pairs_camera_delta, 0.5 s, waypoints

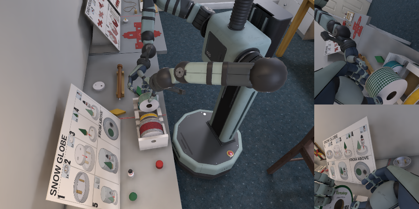R -79 -72 949, 30 89 -34, -95 32 -1, 37, tips 12 14 105, 18 64 106, 3 64 105, -11 64 102. L -34 -37 883, -33 67 66, 19 73 -65, 37, tips 13 -15 104, 18 -64 105, 3 -64 105, -10 -58 102. Base. Camera 839, 0 -63 -77

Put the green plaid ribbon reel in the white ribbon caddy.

R: position x=+0 y=+0 z=+0 grip=+1 thumb thumb_x=+0 thumb_y=+0 thumb_z=+0 index index_x=+0 index_y=+0 index_z=+0 middle middle_x=+0 middle_y=+0 middle_z=+0 ring ring_x=+0 ring_y=+0 ring_z=+0 | L: position x=-4 y=+24 z=+35 rotation rx=+0.5 ry=+0.3 rz=+0.8 grip=-15 thumb thumb_x=+1 thumb_y=-9 thumb_z=-1 index index_x=+0 index_y=+6 index_z=-1 middle middle_x=+0 middle_y=+3 middle_z=-1 ring ring_x=+0 ring_y=+0 ring_z=+0 | base forward=+0 left=+0 turn_left=+0.0
